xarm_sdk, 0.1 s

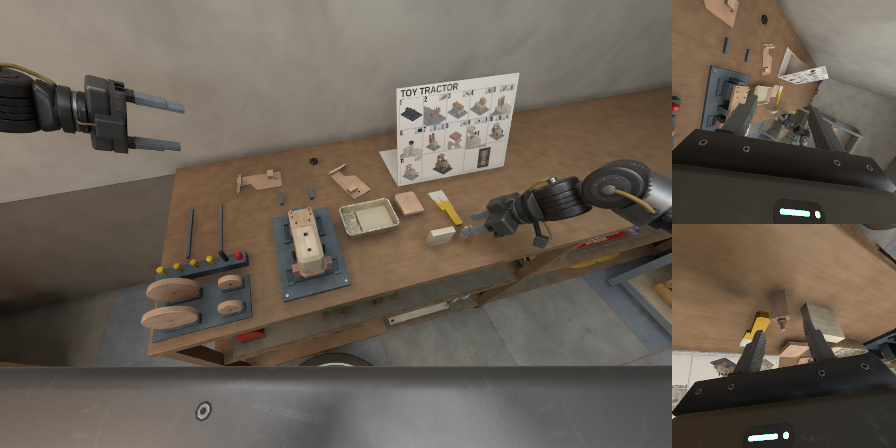R 514 -378 851, 31 39 -87, -78 63 0, 53. L 558 318 1122, 43 -75 -51, 25 -44 86, 71. Base. Head 0 55. Camera 122 0 1411, 57 0 -82, 0 -100 0
right.set_servo_cartesian([514.0, -377.7, 850.6, 179.9, 29.8, -128.9])
right.set_gripper_position(408)
left.set_servo_cartesian([557.8, 317.6, 1121.9, 120.4, -0.2, 29.9])
left.set_gripper_position(547)
base.move(0.0, 0.0, 0.0)
head.move(-0.1, 55.0)

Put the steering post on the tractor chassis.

right.set_servo_cartesian([513.1, -377.7, 828.4, 180.0, 29.8, -128.9])
left.set_servo_cartesian([558.1, 317.6, 1121.9, 120.4, -0.2, 29.9])
